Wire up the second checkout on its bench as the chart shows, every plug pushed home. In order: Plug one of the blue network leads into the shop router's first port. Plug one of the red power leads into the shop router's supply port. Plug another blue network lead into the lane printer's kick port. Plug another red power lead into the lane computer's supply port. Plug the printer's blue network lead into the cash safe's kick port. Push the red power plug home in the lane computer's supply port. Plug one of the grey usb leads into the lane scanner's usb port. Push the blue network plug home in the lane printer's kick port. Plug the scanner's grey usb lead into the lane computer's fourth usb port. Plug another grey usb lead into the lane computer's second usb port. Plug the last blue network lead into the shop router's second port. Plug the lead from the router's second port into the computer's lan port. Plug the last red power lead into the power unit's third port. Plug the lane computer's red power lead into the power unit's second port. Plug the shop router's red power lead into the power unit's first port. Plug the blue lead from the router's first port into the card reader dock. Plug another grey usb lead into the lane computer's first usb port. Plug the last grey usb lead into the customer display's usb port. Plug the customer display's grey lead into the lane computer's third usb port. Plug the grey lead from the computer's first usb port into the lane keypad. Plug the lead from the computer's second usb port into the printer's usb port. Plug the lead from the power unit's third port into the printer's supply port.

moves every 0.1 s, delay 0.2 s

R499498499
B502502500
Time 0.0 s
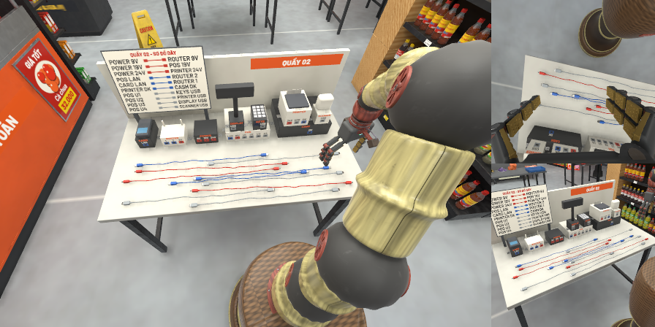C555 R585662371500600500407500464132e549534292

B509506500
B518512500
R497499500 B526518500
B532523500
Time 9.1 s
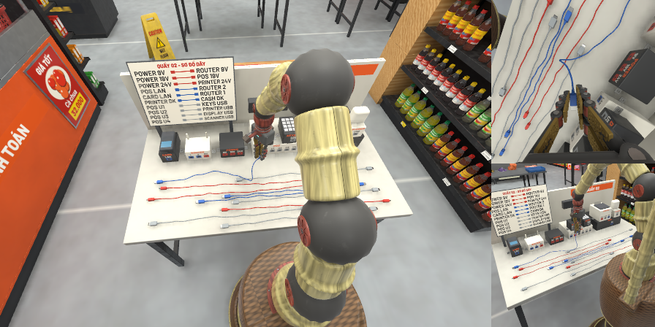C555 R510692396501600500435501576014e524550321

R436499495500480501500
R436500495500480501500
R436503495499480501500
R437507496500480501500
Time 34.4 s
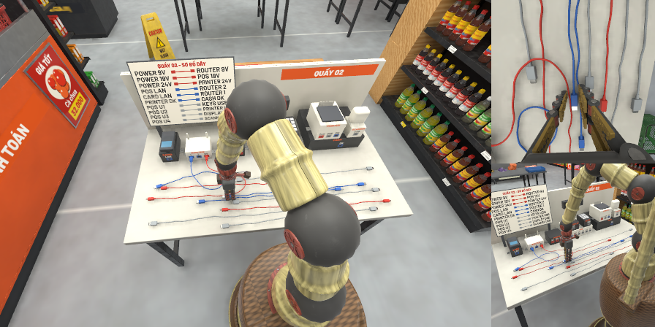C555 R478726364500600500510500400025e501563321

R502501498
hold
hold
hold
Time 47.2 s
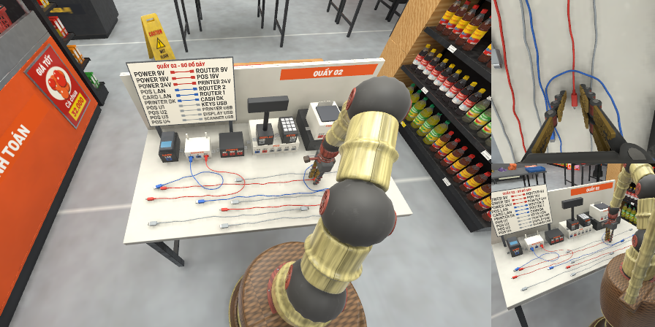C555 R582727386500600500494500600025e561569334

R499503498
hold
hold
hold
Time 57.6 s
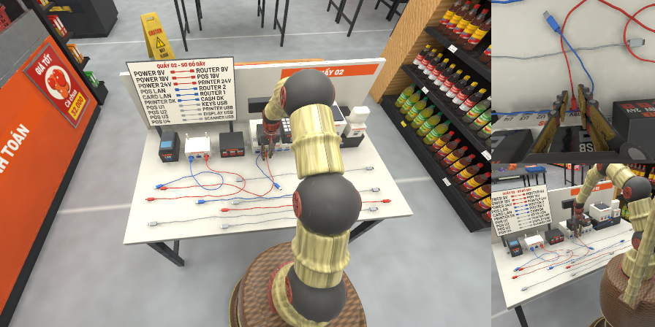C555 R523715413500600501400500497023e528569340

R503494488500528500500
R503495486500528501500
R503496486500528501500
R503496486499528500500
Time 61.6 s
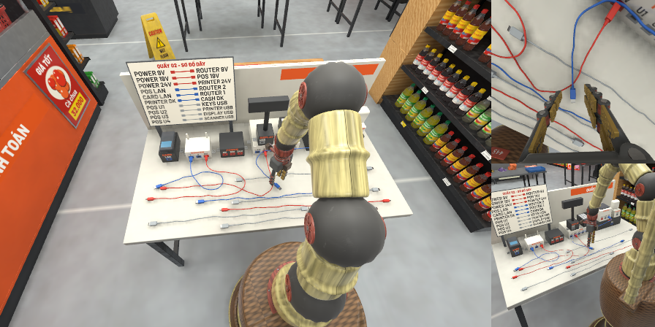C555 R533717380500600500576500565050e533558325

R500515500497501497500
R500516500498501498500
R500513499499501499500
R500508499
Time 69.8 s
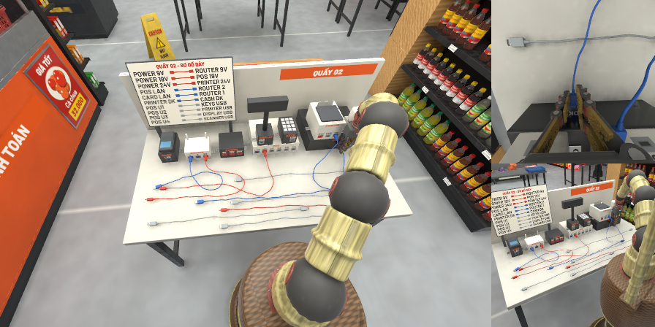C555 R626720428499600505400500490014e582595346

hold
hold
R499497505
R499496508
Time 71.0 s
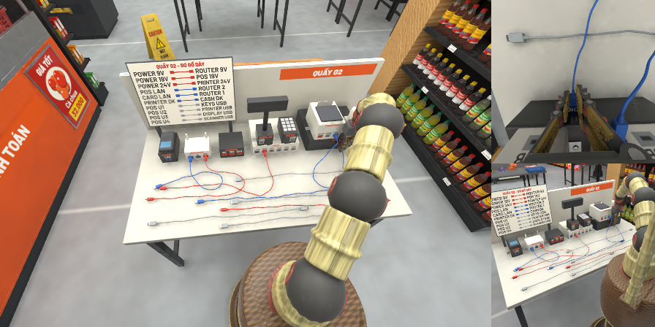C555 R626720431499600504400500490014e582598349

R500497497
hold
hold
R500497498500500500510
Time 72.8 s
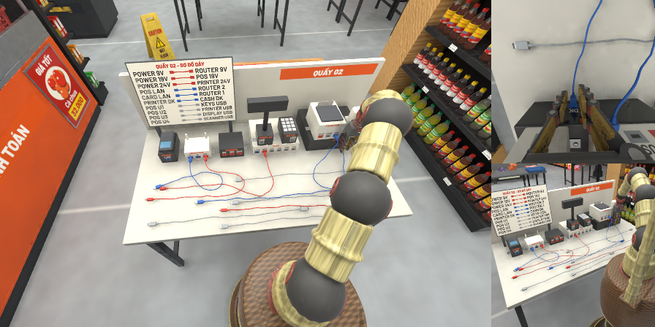C555 R626715425499600505400500490024e581589343

R458460491
R446472492498500500500
R439481492
R439486492
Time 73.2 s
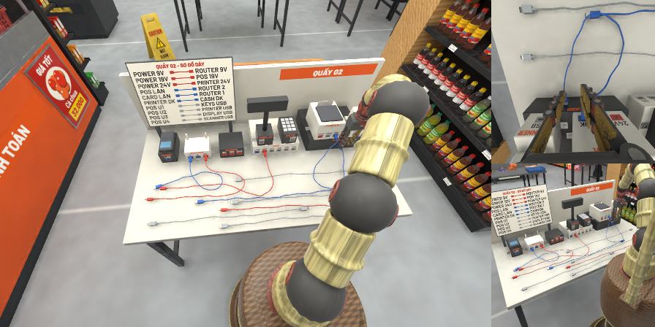C555 R616697419500600506400501490036e573573336

R439496491498500501500
R439504492
R439511492
R439514491499500501500
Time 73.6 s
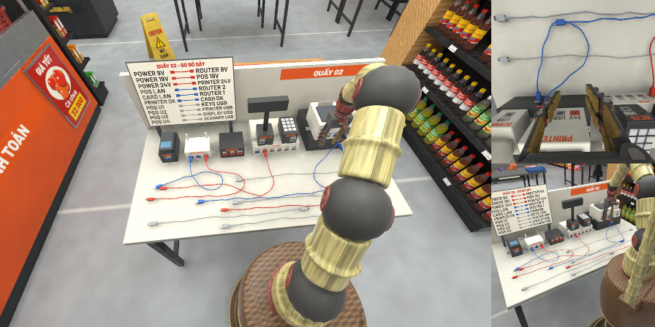C555 R591692416500600504400501490056e560563332

R439513491499500501500
R440514491
R440513492499500501500
R440514491
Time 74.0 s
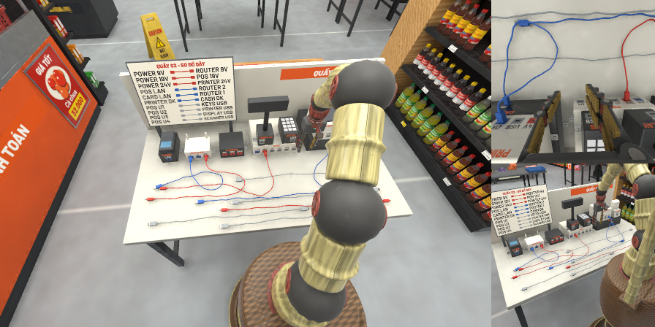C555 R565698413500600502400501491056e548561332

R443513492
R447512493
R455511496499500501500
R464510500
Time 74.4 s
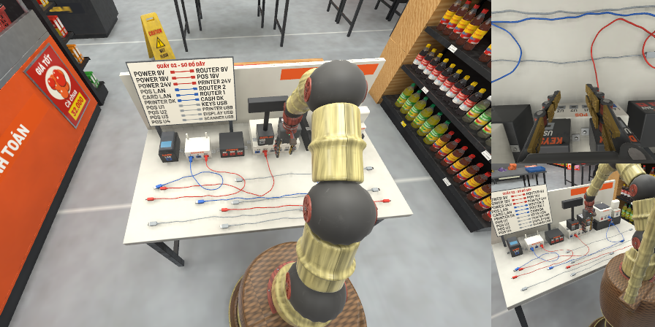C555 R540705410500600501400501491056e537562334

R477508505
R489505507
R497501505
hold
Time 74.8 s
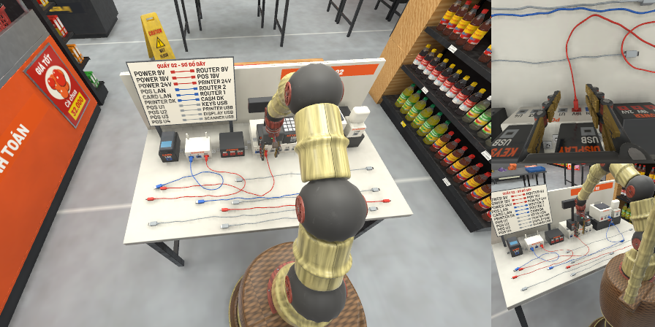C555 R525710411500600500400500491056e529565337

hold
hold
hold
hold
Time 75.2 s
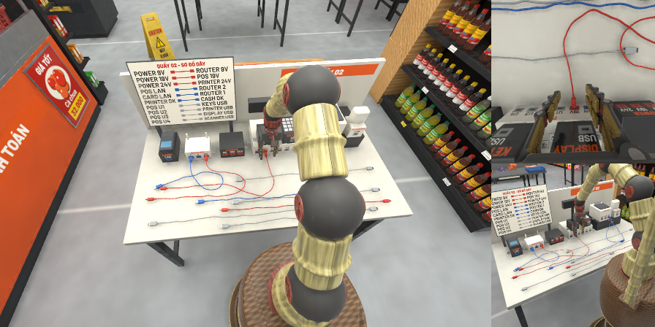C555 R524710412500600500400500491056e528566338

hold
hold
R500498499500500500467
hold
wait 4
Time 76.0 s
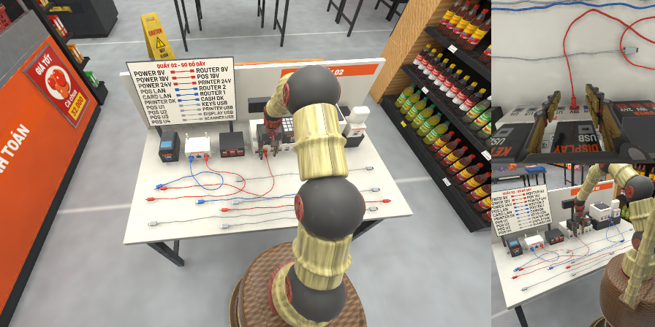C555 R524710412500600500400500491055e529566338

hold
hold
hold
hold
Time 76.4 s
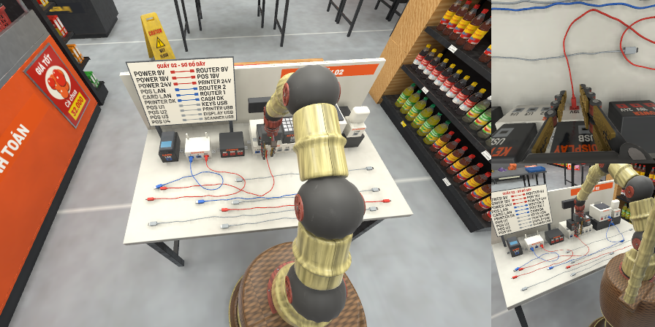C555 R524710412500600500400500491025e529566338

R499500500
R499504505
R498508511
R498514513
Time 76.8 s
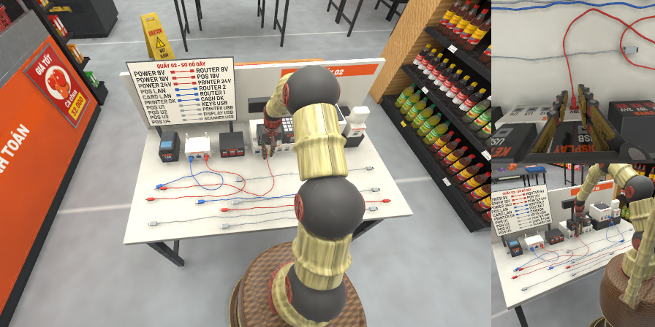C555 R524711413500600500400500491023e529567338

R498517512
R499515507
R500510504
R500505500
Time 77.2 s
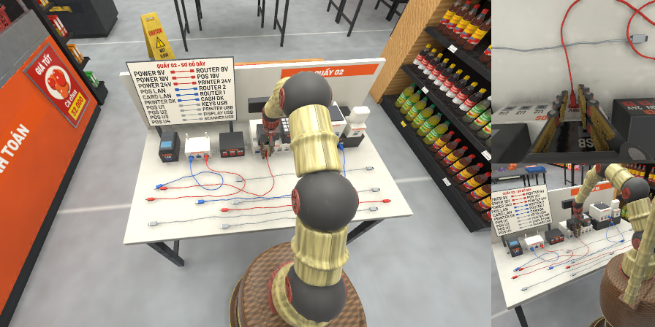C555 R523718418500600499400500491023e528573343

hold
hold
R500497499501500500477
R500498499
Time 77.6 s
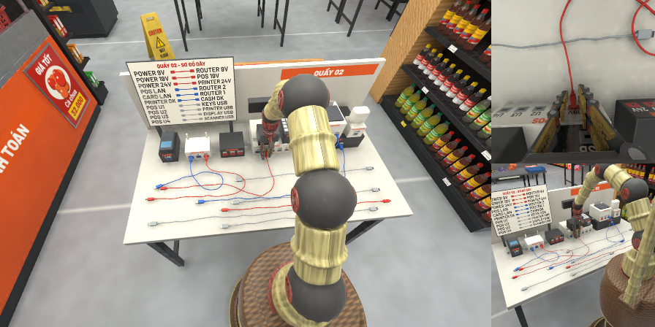C555 R523720419500600500400500491023e528576345

Re497501509
hold
hold
hold
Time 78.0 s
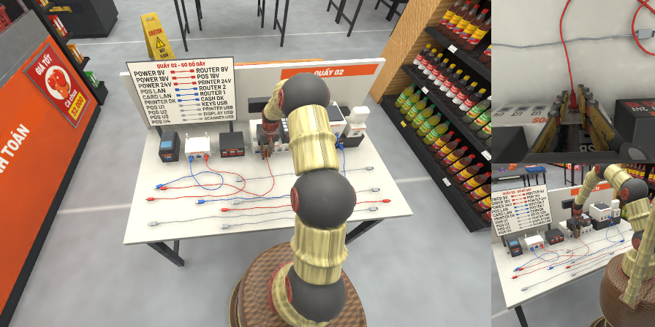C555 R523720419500600501400500491019e528575345

hold
hold
hold
hold
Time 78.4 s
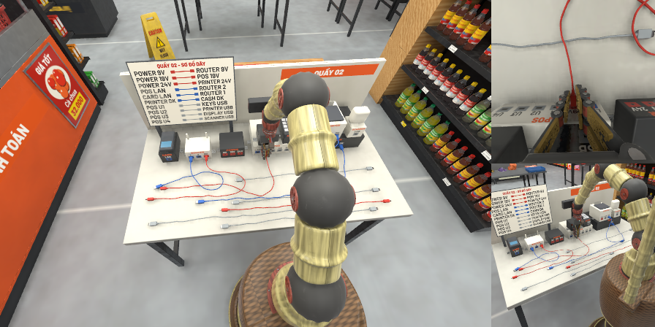C555 R523720419500600501400500491012e528575345

R500498500500500499500
R500497502
R499497505500500500500
R499497508
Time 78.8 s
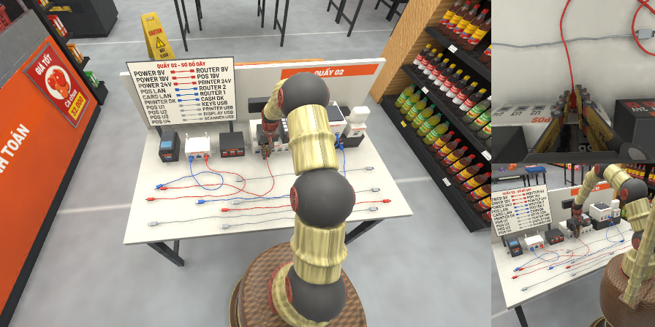C555 R523720419500600500400500490012e528575345

R499497509
hold
R500498503
R500498499
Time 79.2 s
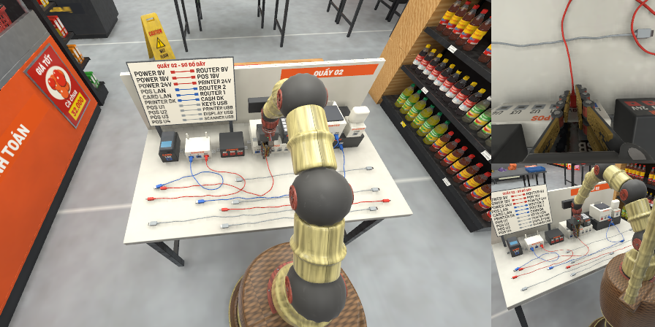C555 R523720421500600498400500490012e527577348

R500498498
R501498497
R501498497
hold
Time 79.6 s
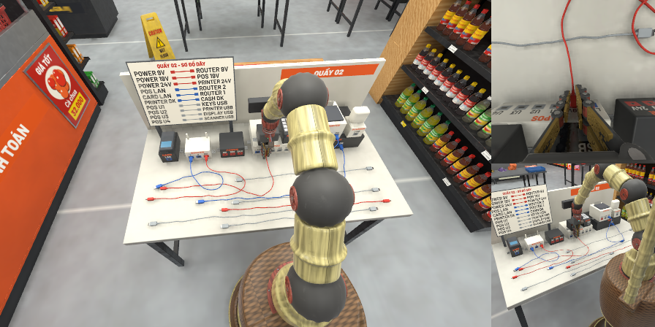C555 R523720420500600500400500490012e528576346

hold
R500498497500500500510
R500498498
hold
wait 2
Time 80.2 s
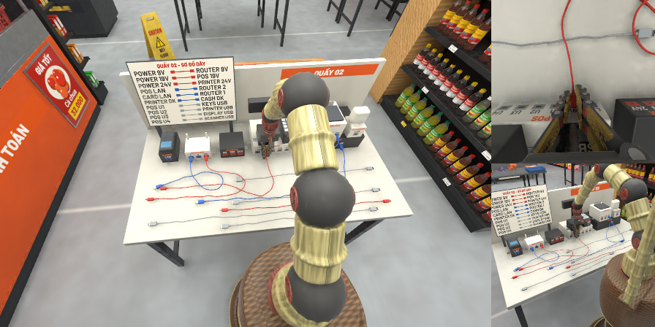C555 R523720419500600500401500490012e528575345

hold
hold
hold
R500498499
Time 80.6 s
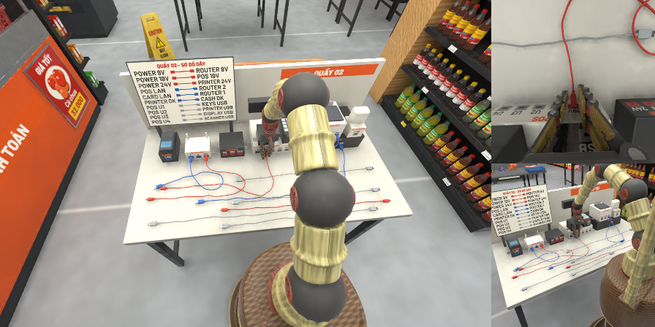C555 R523720419500600500401500490022e528575346

R500497498
R501492493
R502486487500501500528
R510477480500504500500
R521471477500507500500
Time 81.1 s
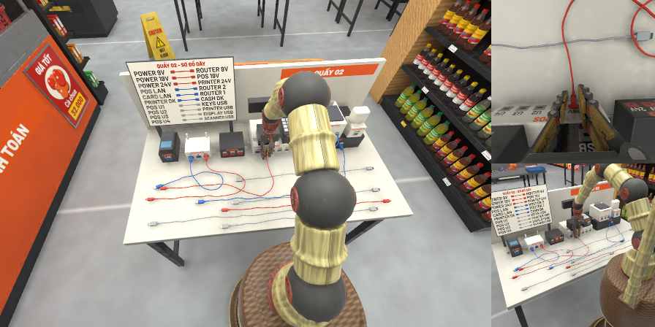C555 R523719418500600500400500490022e528574344

R538473481500513500500
R553479487499518500500
R561484492499520500500
R563486495499521500500
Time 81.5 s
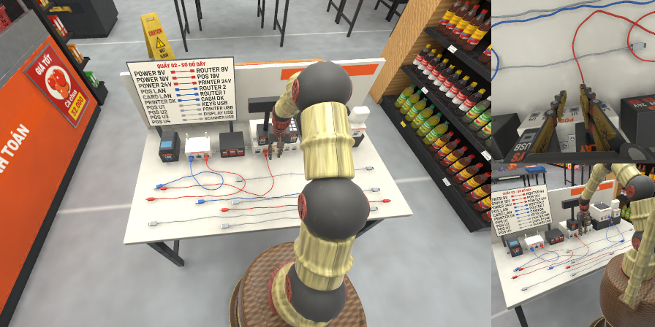C555 R535708410500600501400500505034e533564337

R564486495499522499500
R564485495500522499500
R563484494500521499500
R563485495500521499500
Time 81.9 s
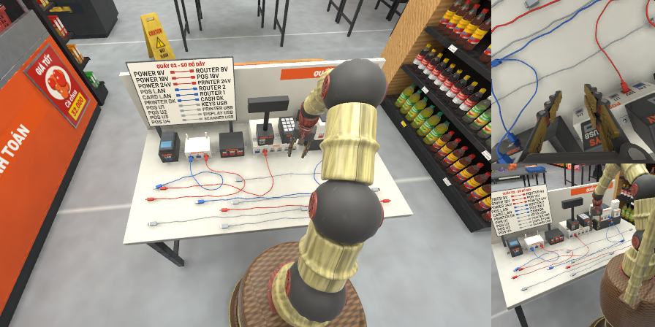C555 R562703407499600500407499536050e546561333

R563486495500521499500
R563488495500521499500
R564492495500521499500
R564498495499521499500
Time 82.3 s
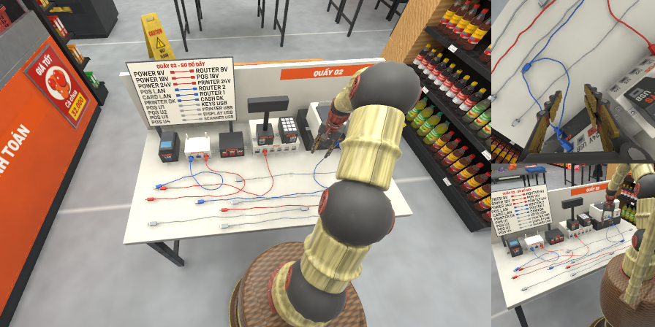C555 R589697406499600501422499563050e559560330

R563503495499521499500
R563506495500521499500
R562510494501521499500
R561514494500521499500
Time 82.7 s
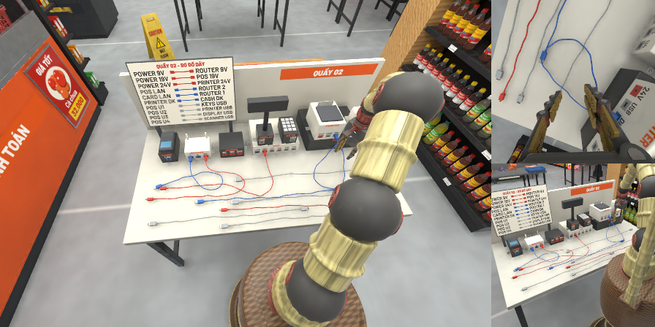C555 R616697404499600500446500584050e572565330

R557520495500521499500
R551525496500519499500
R540527496501516499500
R529525497501513498500
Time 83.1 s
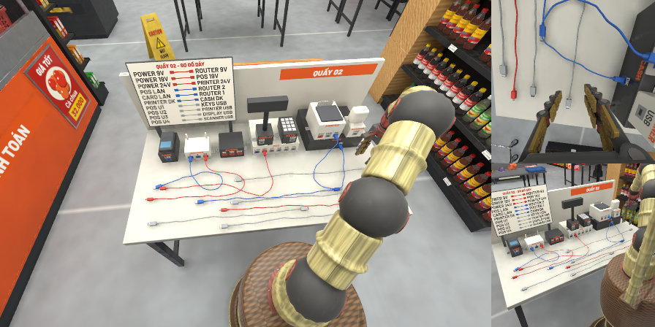C555 R641705402499600500475500597050e586577331

R516520498501508498500
R507513499
R501506499
hold
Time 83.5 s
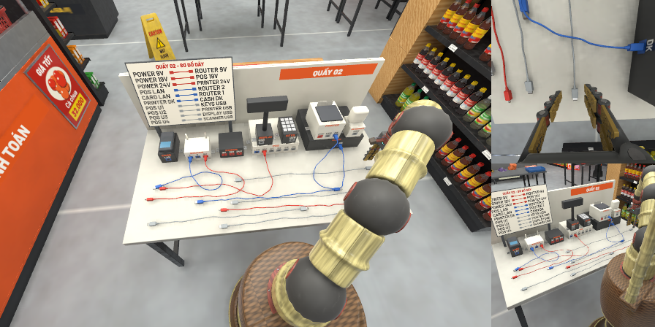C555 R652715401499600500491500600050e595588333

hold
R499498499500500500500
hold
hold
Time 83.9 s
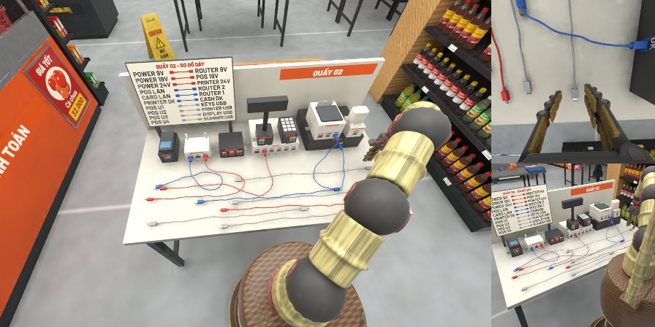C555 R653717401500600501490499600050e595589333

hold
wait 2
R500504500500499500481
R500511501
R499518501500498500500
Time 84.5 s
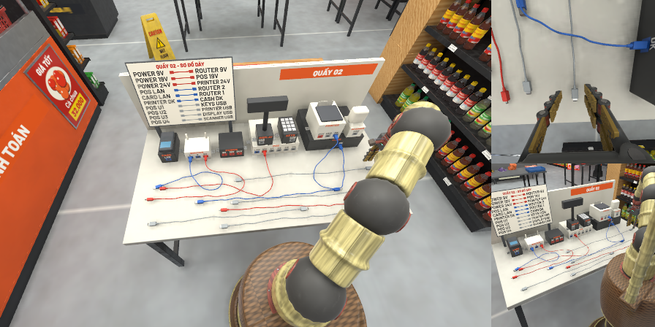C555 R653717401500600500490500600050e595589333

R499519501
R499515500
R500509499
R499504498
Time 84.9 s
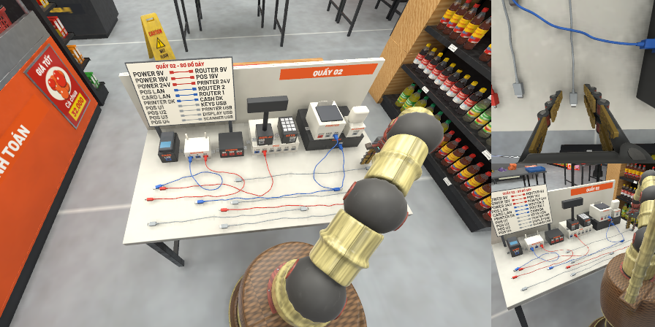C555 R653725402500600500488500599045e597595335

R499501498
hold
R499501498500500500469
hold
hold
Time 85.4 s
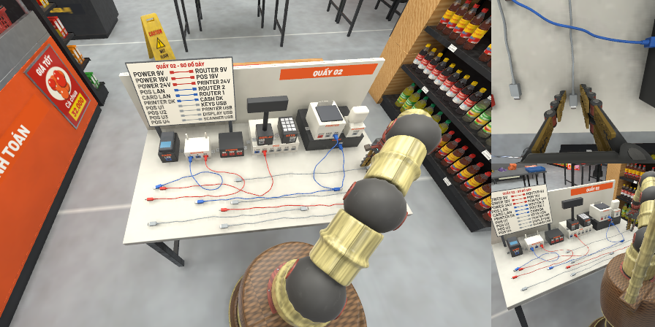C555 R653727402500600500488500599031e597597336

hold
hold
hold
hold
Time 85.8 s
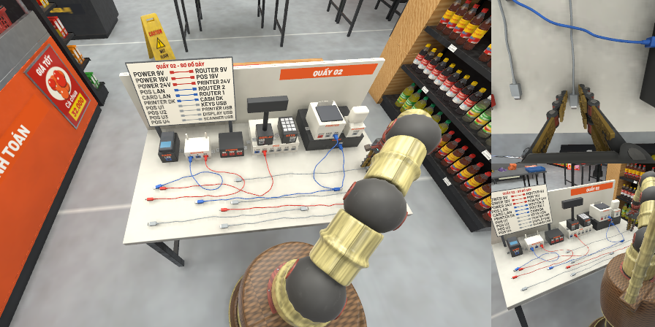C555 R653727402500600500488500599021e597597336

hold
hold
hold
hold
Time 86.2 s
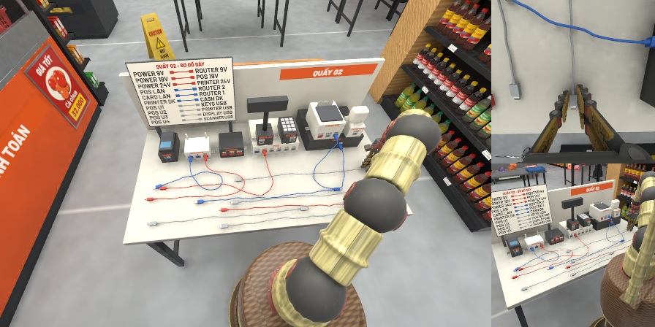C555 R653727402500600500488500599017e597597336

hold
R499492499
R499484499500499500500
R501473499500494500500
R504467499500488500500
R510465499500480500500
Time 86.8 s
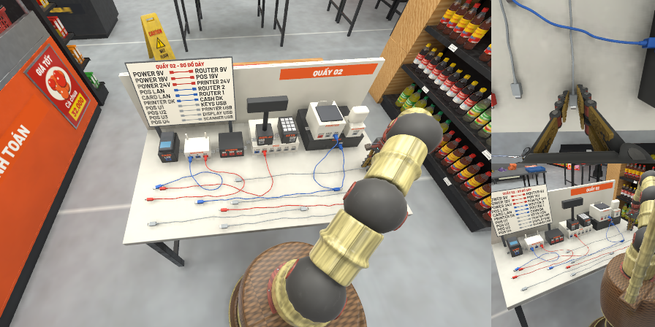C555 R653724402500600500488500599017e596595335

R516468500500475500500
R521471501500473500500
R523471501500473500500
R521471502500472500500
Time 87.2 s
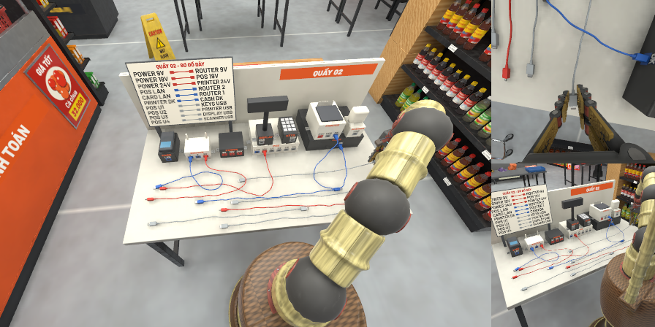C555 R657711402500600501461500592017e597589333

R516470505500472500500
R500475509500472499500
R483482513500473499500
R471489515500473499500
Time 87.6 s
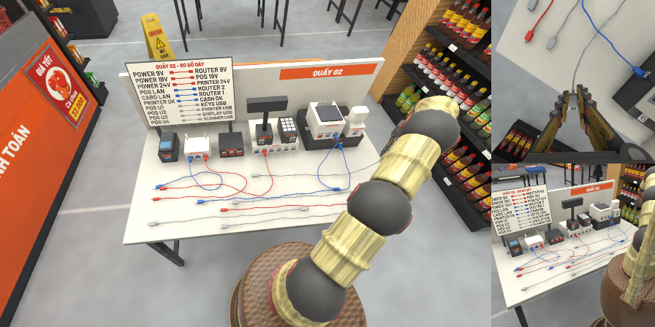C555 R666699404500600501427499569017e599590332

R467495514499472500500
R466500513500472500500
R468501512500473500500
R470501512500475501500
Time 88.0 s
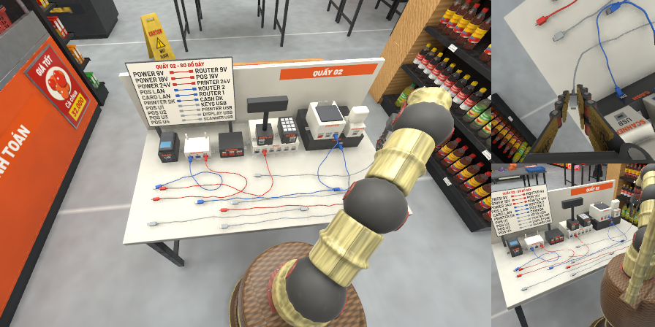C555 R656695410500600500406500533017e594586334

R474500513500478501500
R478502515500486500500
R483504517501494500500
R489503515
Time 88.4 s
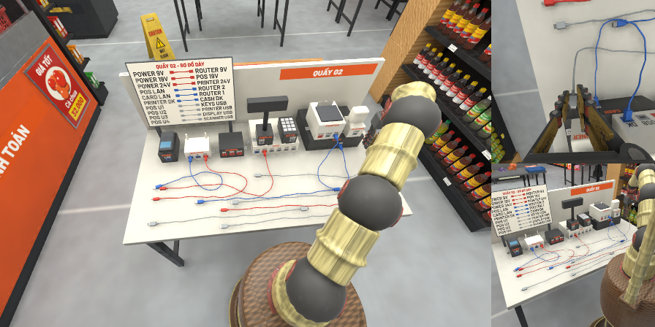C555 R644696417500600500400500496017e588584338

R494501511
hold
R499498500
hold
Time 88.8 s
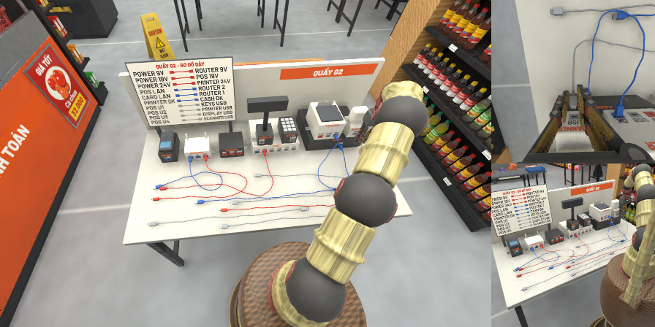C555 R639698423500600500400500491017e586588341

hold
hold
hold
hold
R498500504
